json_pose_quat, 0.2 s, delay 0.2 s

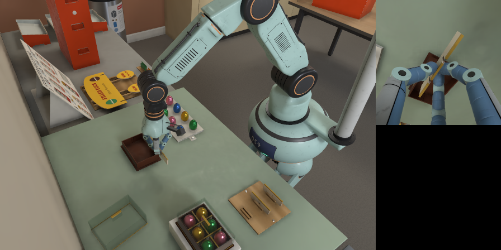R 467 -89 87, -1 1 -100, 100 0 -1, 1, tips 0 -10 146, 6 4 146, -6 4 146. Base. Camera 759 506 800, -42 -61 -68, -84 55 3
{"arm": {"position": [0.467, -0.089, 0.087], "rotation": [0.008, -0.705, -0.709, 0.002], "gripper": 0.001, "thumb": [0.000, -0.010, 0.146], "index": [0.006, 0.004, 0.146], "middle": [-0.006, 0.004, 0.146]}, "base": [0.000, 0.000, 0.000]}

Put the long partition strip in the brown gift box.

{"arm": {"position": [0.498, -0.167, 0.077], "rotation": [0.008, -0.705, -0.709, 0.006], "gripper": 0.000, "thumb": [0.000, -0.001, 0.142], "index": [-0.003, -0.003, 0.140], "middle": [0.002, -0.003, 0.140]}}
